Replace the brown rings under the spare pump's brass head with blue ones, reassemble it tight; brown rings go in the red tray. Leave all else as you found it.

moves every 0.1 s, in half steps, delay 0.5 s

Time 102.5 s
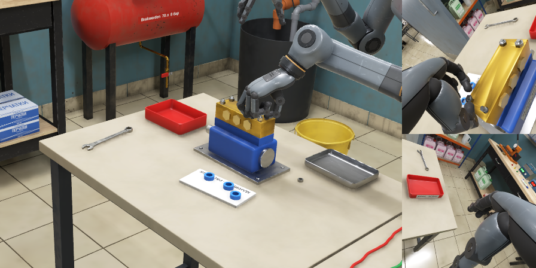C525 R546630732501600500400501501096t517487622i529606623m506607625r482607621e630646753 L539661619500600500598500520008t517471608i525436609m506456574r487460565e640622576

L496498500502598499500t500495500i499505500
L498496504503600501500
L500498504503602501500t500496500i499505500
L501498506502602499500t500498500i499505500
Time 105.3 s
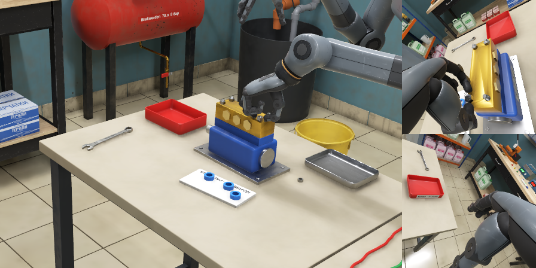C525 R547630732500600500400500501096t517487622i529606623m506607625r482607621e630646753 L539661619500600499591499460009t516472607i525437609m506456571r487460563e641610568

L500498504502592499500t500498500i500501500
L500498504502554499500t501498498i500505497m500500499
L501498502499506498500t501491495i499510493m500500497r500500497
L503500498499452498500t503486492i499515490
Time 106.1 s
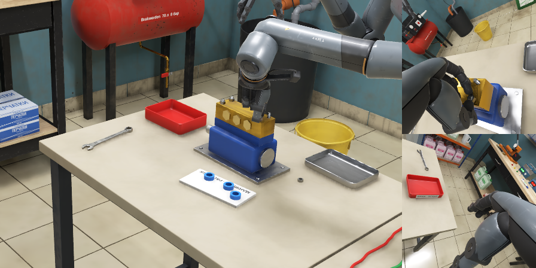C525 R546630732501600500400501501096t517487622i529606623m506607625r482607621e630646753 L538661620499600500491500400002t517468607i525443608m506456574r487460567e617604571

L504500500500402500500m500500497r500500497e560552510
L504500500501400502500t506482491i498518489m500500497
L504500500501400502500t505487494i499513493
L505500501500398500500t502496498i500504498m500500501r500500501
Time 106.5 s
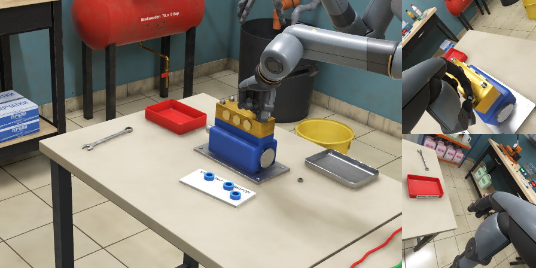C525 R546630732501600500400501501096t517487622i529606623m506607625r482607621e630646753 L538661619500600499550499414001t515467607i525443608m506456570r487460562e628601566

L505500501500408500500t500501500i500499500m500500502
L504500502499442503500t500502500i500498500
L502500503498478501500t501503500i500497500
Lt501504500i500497500
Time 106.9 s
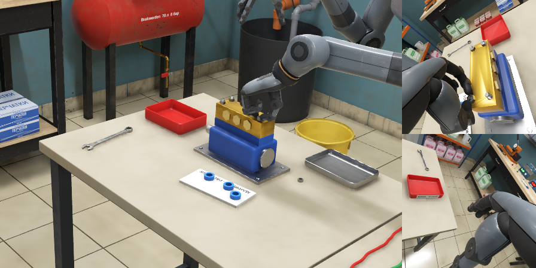C525 R546630732501600500400501501096t517487622i529606623m506607625r482607621e630646753 L538660619501600499592499460000t514466607i525443608m506456567r487460559e640608567

Lt500504500i500496500
Lt501503500i500496500m500500503r500500503
Lt502501500m500500505r500500504
L500498500500510500500m500500505r500500505
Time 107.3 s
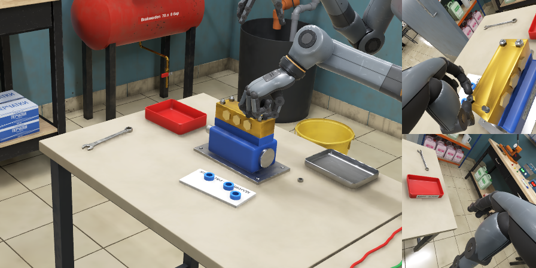C525 R546630732501600500400501501096t517487622i529606623m506607625r482607621e630646753 L539660619500600500598500522002t513467607i525442609m506456568r487460560e641622576

L498498501500546500500t502500500
L498500501502582499500m500500502r500500502
L498500501502598499500t501500501r500500501
L498500501503602501500r500500501
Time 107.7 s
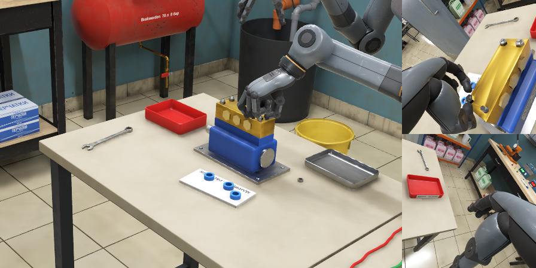C525 R546630732501600500400501501096t517487622i529606623m506607625r482607621e630646753 L539661619500600499597500523008t514471607i525437609m506456570r487460562e640623576

L497500502503600501500e464426471
L497498502503596501500t501498500i500503500
L498498504502598499500t500496500i499505500
L499498503502600499500t500496500
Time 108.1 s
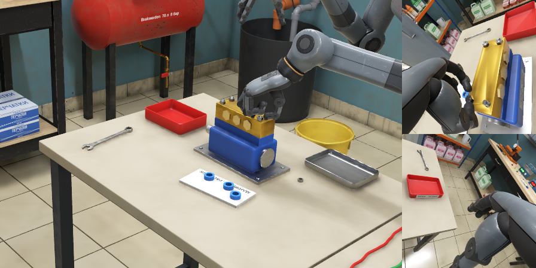C525 R547630732501600500400501501096t517487622i529606623m506607625r482607621e630646753 L539661619501600499598499481008t517471607i525436609m506456574r487460566e641616571

L500498504503604501500t500497500i500505500
L501498506503596501500t500503500i499505500
L500498504502562499500t501500499i500502499
L501498502501518497500t501492496i499508495m500500498r500500498
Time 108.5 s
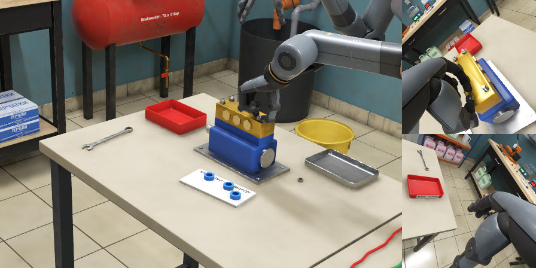C525 R546630732500600500400500501096t517487622i529606623m506607625r482607621e630646753 L538661619500600499561499420007t517470608i525438609m506456574r487460567e634601565

L503500498499462498500t502484492i499513490m500500497r500500497
L502500496500418500500t502484492i499513491
L504502495500400500500t504482491i499515490m500500497r500500497
L504502495499398498500t504481491i499516490m500500497r500500497
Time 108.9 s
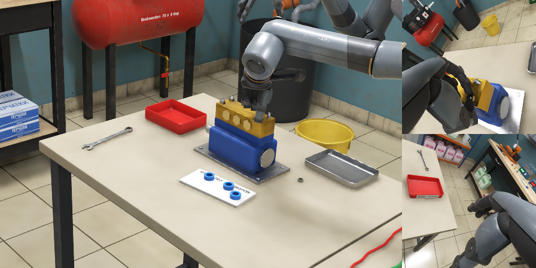C525 R546630732501600500400501501096t517487622i529606623m506607625r482607621e630646753 L538660620499600500495500400003t517469608i525443609m506456574r487460567e619603570

L503502498500402500500m500500497e567512490
L504502500500404500500m500500497r500500497e563550508
L506502499501400502500
L505502501501400502500t504485492i499514491m500500498
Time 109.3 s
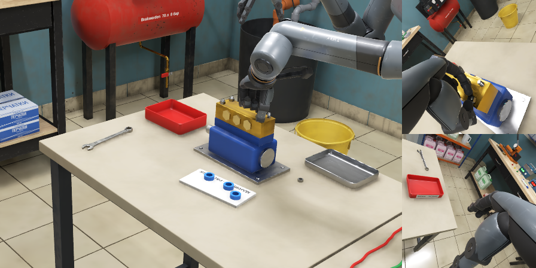C525 R546630732501600500400501501096t517487622i529606623m506607625r482607621e630646753 L538660620500600500530500405001t516467607i525444608m506456572r487460564e624602568

L505502501500400500500t501494497i499506497m500500501r500500501
L505502501500402500500t500501500i500500499
L504502502500434500500t500502500i500499500
L502502503500476500500t500503500i500498500
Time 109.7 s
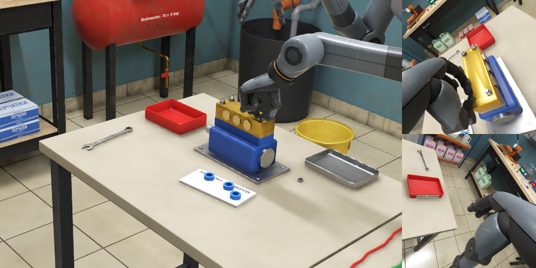C525 R546630732501600500400501501096t517487622i529606623m506607625r482607621e630646753 L538660619501600499586499449000t516466608i525444609m506456568r487460560e637604566

L499502503500532500500t500503500i500497500
L498500501500576500500t500505500i500494500m500500501r500500501
L498500501500598500500t501504500m500500503r500500503
L498500501501602502500t501502500m500500505r500500504
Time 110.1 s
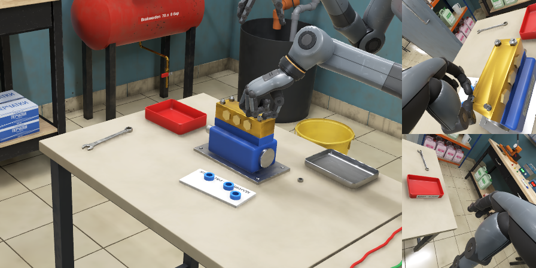C525 R546630732501600500400501501096t517487622i529606623m506607625r482607621e630646753 L539660618500600500599500517000t515467607i525443609m506456568r487460561e641620574

L497498502503600501500t501500500r500500504e465420465
L497498502502598499500t501499500i500501500m500500504r500500503
L497496502503598501500t501495500i499505500r500500502
L497496502503600501500
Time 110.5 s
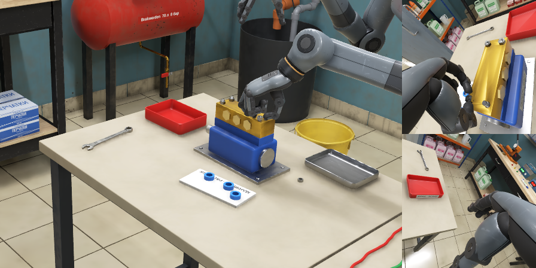C525 R547630732501600500400501501096t517487622i529606623m506607625r482607621e630646753 L539661619501600499599499485007t515471607i525439609m506456569r487460561e642617572

L499496505503604501500i500505500
L500496504503600501500t500498500i499505500
L500496504502570499500t501500499i500502499
Lt501493496i499508495m500500497r500500498
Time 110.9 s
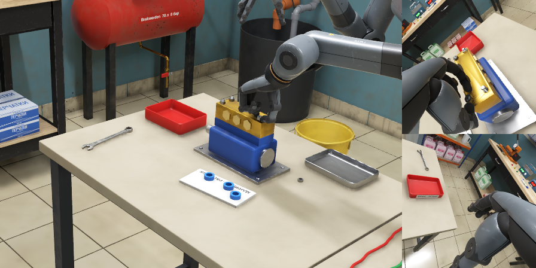C525 R546630732501600500400501501096t517487622i529606623m506607625r482607621e630646753 L539661619500600498563498423008t517471607i525437609m506456574r487460566e635601565

L500500500499474498500t502486492i499513490r500500497
L501500497500424500500t502485493i499513491m500500497
L502500496500402500500t503482492i499516490m500500497r500500497
L502502496500400500500m500500497r500500497
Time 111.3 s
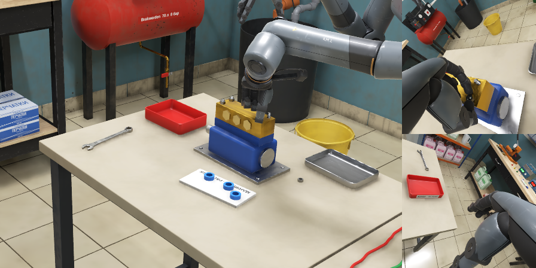C525 R546630732500600500400500501096t517487622i529606623m506607625r482607621e630646753 L538660620499600500497500400002t517468608i525442610m506456575r487460566e620603570

L501502497500402500500t505482491i499517489m500500497e567506487
L502502499500402500500m500500497r500500497e564544506
L502502499500402500500
L502500499500400500500t506484492i499516490m500500497r500500498e540578535
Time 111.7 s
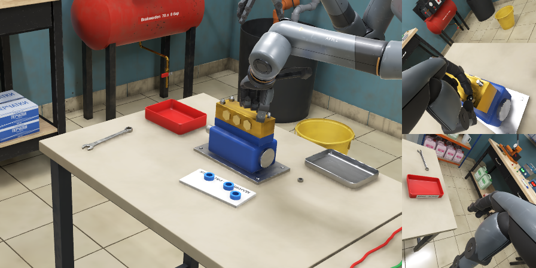C525 R546630732501600500400501501096t517487622i529606623m506607625r482607621e630646753 L538660620500600499526500404001t516467607i525443608m506456572r487460564e623602568

L503500498499398503500t503492497i499508496m500500499r500499500
L504500500499400503500t500501500i500499500m500500502r500500502
L503500501500428500500r500500502
L501500502500466500500t500503500i500498500
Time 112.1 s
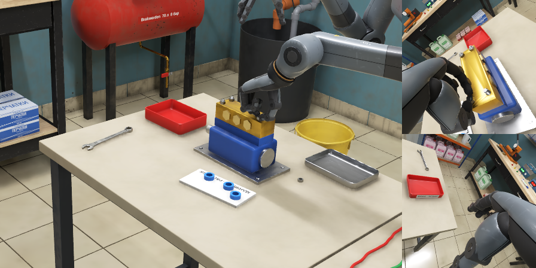C525 R547630732501600500400501501096t517487622i529606623m506607625r482607621e630646753 L539660619501600499584499446001t514467607i525443609m506456568r487460560e637603565

Lt500503500i500497500
Lt501505500i501495500
Lt502503500i501495500m500500503r500500503
Lm500500504r500500504
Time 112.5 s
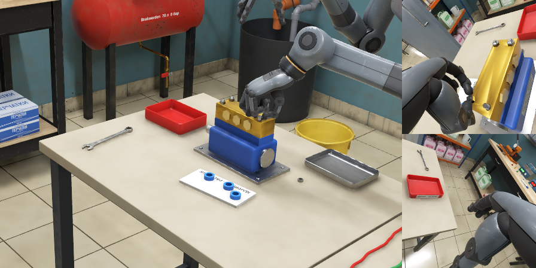C525 R546630732501600500400501501096t517487622i529606623m506607625r482607621e630646753 L539660619500600500599500515001t514467607i525443609m506456568r487460560e642620575

Lt502500500m500500504r500500504
L500500500500530500500m500500503r500500503
L498502501500572500500
L497502499500596500500
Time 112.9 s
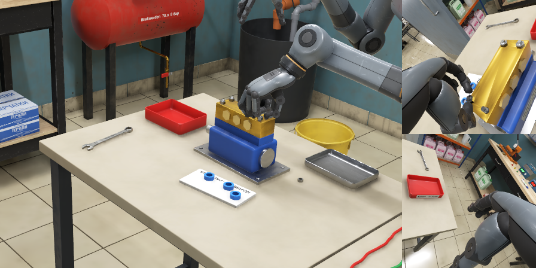C525 R546630732501600500400501501096t517487622i529606623m506607625r482607621e630646753 L539660619500600500597500523005t514470607i525440609m506456569r487460561e641624578

L497500499502602499500m500500501
L497498502503600501500
L497498502503596501500i500501500
L497498502500598500500t501495501i500505500e444470496
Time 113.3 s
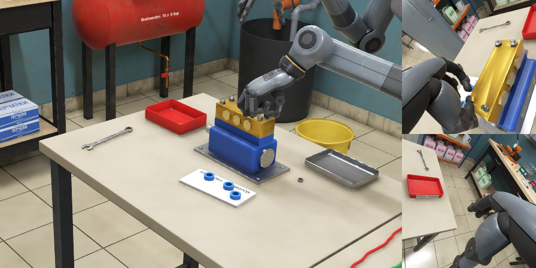C525 R546630732501600500400501501096t517487622i529606623m506607625r482607621e630646753 L539660619500600500600500507009t517471607i526436609m506456574r487460566e642622576

L498496504502600499500
L500496504504602500500t500496500i499505500
L500496504503604501500t500503500i500505500
L500498504502578499500t500502499i500501499
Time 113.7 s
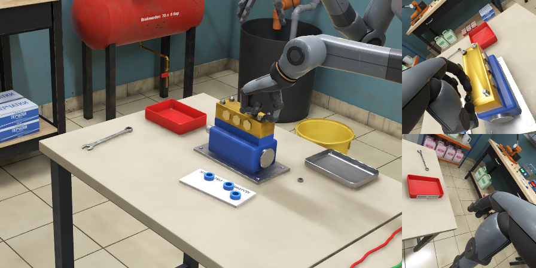C525 R546630732500600500400500501096t517487622i529606623m506607625r482607621e630646753 L539661619500600499578499438009t517471607i526436609m506457575r487460566e638605566

L499498503502536499500t501495497i500507496m500500498r500500499
L500500500500484500500t502486493i499512491m500500497r500500497
L502500496499434498500t503481491i499516490m500500497
L502500496499406498500m500500497r500500497
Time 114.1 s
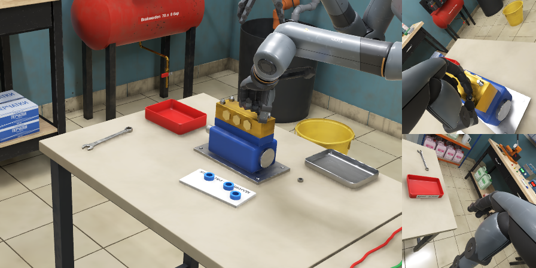C525 R546630732500600500400500501096t517487622i529606623m506607625r482607621e630646753 L538660619500600499525499403003t517468608i525441609m506457575r487460566e625602568

L504500495499398498500i499516490m500500497r500500497
L503502498500400500500i499517489m500500497e569494482
L504502500500404500500m500500497r500500497e566532500
L504502500501402502500m500500497r500500497
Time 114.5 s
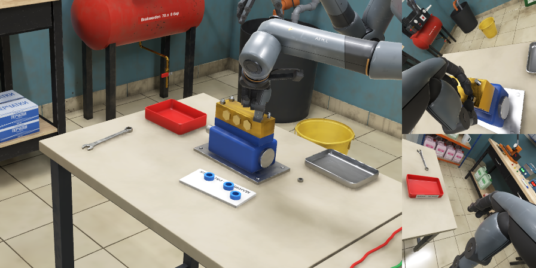C525 R546630732501600500400501501096t517487622i529606623m506607625r482607621e630646753 L538660620500600500505500400001t517467607i525444608m506456573r487460564e619604571

L505502501501400502500e543576532
L505502501500400500500t502491496i499509495m500500499r500500499
L505502501500398500500t501500500i500501500m500500502r500500502
L505500504498420501500t500501500i500499500m500500502
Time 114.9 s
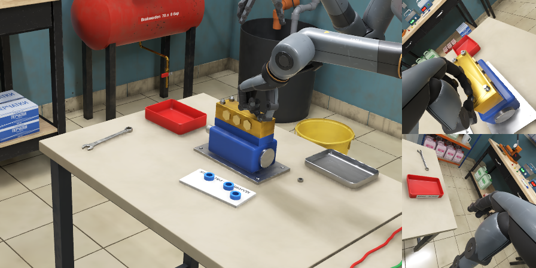C525 R546630732501600500400501501096t517487622i529606623m506607625r482607621e630646753 L538660619500600499570499429000t517467607i525443609m506456569r487460561e633601565

L503500505498458501500t500502500i500498500
L501502502500510500500t500503500i500497500
L497502499500560500500t500504500i500497500
L497502499500590500500t501505500i501495500m500500502r500500502
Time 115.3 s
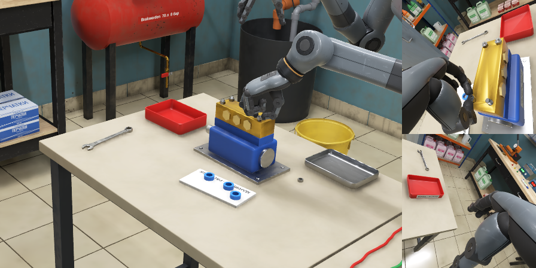C525 R546630732501600500400501501096t517487622i529606623m506607625r482607621e630646753 L539660618501600500600499495000t516467607i525443609m506456567r487460559e642615571

L498500501500602500500t501502500m500500504r500500504
L498498504502602499500m500500505r500500505
L497498502502600499500e454430474
L497498502503598501500t500496500i499505500m500500503r500500503
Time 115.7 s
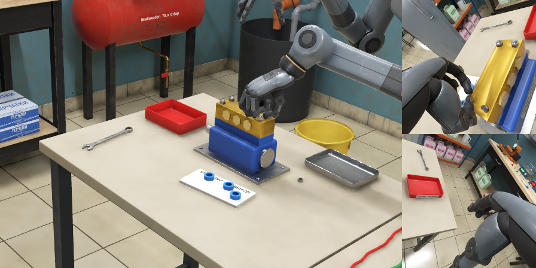C525 R546630732501600500400501501096t517487622i529606623m506607625r482607621e630646753 L539660619500600500599500516003t516468607i525441609m506456569r487460561e641623576

L498496504503600501500t500495500r500500501
L499496503503602501500i499505500
L499496505502602499500t500497500i499505500
L499498505502584499500t500501499i500503498
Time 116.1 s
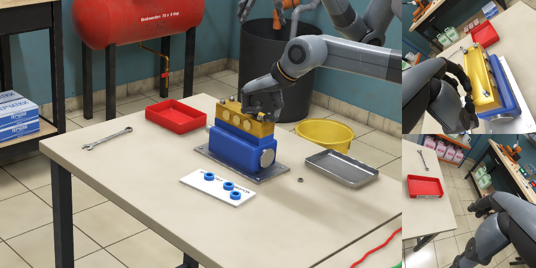C525 R547630732500600500400500501096t517487622i529606623m506607625r482607621e630646753 L539661619501600498580499441009t517472607i525437609m506457573r487460565e639606566

L499498503502546499500t501494496i499509494m500500498r500500498
L503500501502496499500t501491495i499510493m500500497r500500497
L502500496499442498500t502489496i499510495
L502500496499410498500t502488495i499511494m500500497r500500497
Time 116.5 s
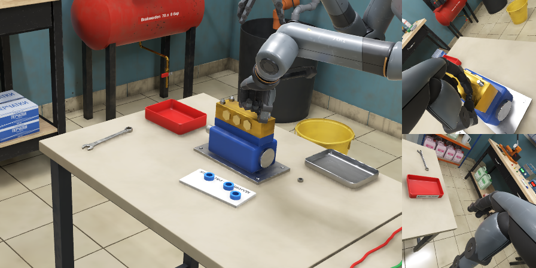C525 R547630732500600500400500501096t517487622i529606623m506607625r482607621e630646753 L538660619499600499520499402002t517468608i525441610m506457575r487460567e626602567

L502500496500400500500t503487495i499512494m500500497r500500497
L502502496500400500500t504487494i499513493m500500497e568482478
L503502498500404500500t505487494m500500497r500500497
L503502498500406500500t505486493i499514492m500500497r500499498e549530503
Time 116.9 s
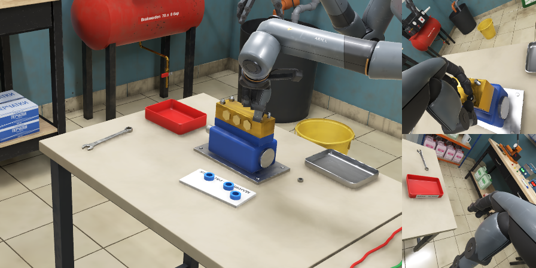C525 R546630732501600500400501501096t517487622i529606623m506607625r482607621e630646753 L538660620500600500502500400002t516468607i525443608m506456573r487460564e618604571

L504502500500402500500m500500497r500499498
L504502500501400502500t504490496i499510495m500500499
L504500500499400503500t501498499i500502499m500500501r500501501
L505500501500408500500t500501500i500499500m500500502
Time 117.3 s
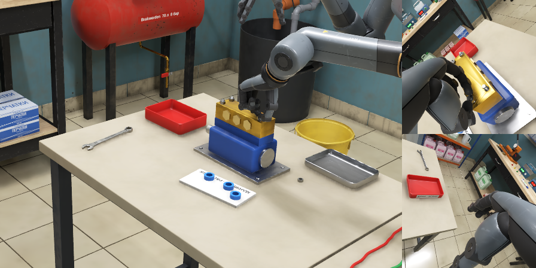C525 R546630732501600500400501501096t517487622i529606623m506607625r482607621e630646753 L538660619500600499567499426001t515467607i525443609m506456569r487460561e632600565

L504500502500446500500t500502500i500498500
Lt500503500i500497500
L499502498500496500500t500504500i500497500
Lt501504500i501495500m500500502r500500502
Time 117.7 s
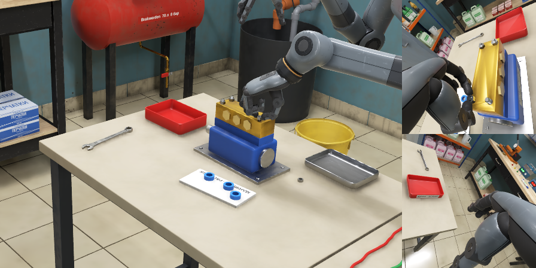C525 R546630732501600500400501501096t517487622i529606623m506607625r482607621e630646753 L539660619500600500599500489001t514467607i525443609m506456567r487459559e641611568

Lt502502500m500500504r500500504
L501498502m500500505r500500505
L501498502500512500500
L498500501500550500500t501500501m500500502r500500502
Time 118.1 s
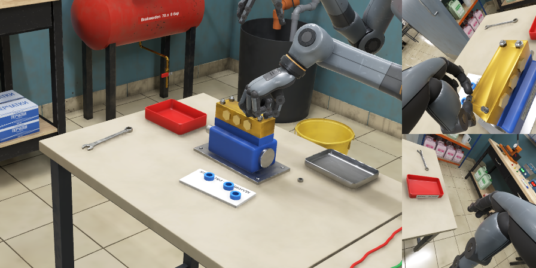C525 R546630732501600500400501501096t517487622i529606623m506607625r482607621e630646753 L539660619500600500598500522004t514469607i525441609m506456569r487460560e640621575

L497502499500586500500m500500501r500500501
L498500501500600500500t501500500m500500501r500500501
L498498501501600502500
L497498502503596501500
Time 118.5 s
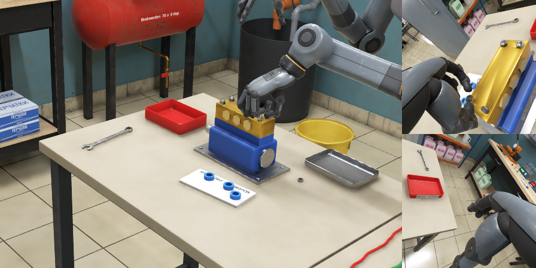C525 R546630732501600500400501501096t517487622i529606623m506607625r482607621e630646753 L539660619500600500598500522008t516471607i525437609m506457573r487460565e640621575

L497500502502594499500t500498500i500503500
L497498502502596499500t500496500i500505500e444492508
L498496504503600501500t500496500i500505500
L499496505503602501500t500497500i499505500
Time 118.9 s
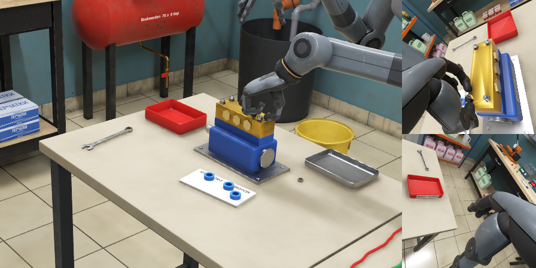C525 R547630732500600500400500501096t517487622i529606623m506607625r482607621e630646753 L539660619501600499592499461008t517471608i525436609m506457574r487460566e640609567

L500496504502596499500t500502500i500501499
L500498504502562499500t501496497i500506496m500500499r500500499
L501500502502518499500t502489494i499512492m500500497r500500497
L502500499499462498500t503482492i499516490
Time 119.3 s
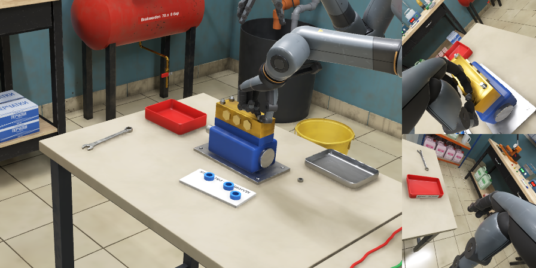C525 R546630732500600500400500501096t517487622i529606623m506607625r482607621e630646753 L538661619500600499544499410004t517469607i525440609m506457575r487460566e630598565

L502500496499418498500i499516490m500500497r500500497
L504500495500402500500t503482492i499517490m500500497r500500497
L504502495500400500500t503482491m500500497r500500497
L503504498500402500500m500500497r500500497e565506489
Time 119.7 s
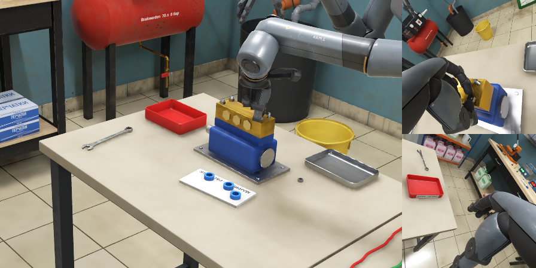C525 R546630732501600500400501501096t517487622i529606623m506607625r482607621e630646753 L538660620499600500491500400001t518468607i525443608m506456574r487460566e617603571

L504502500500402500500i499517488m500500497r500500497e560540503
L504502500500400500500
L504502500500400500500t504486493i499514491m500500498
L505502501500400500500t502494497i500506497m500500501r500500501
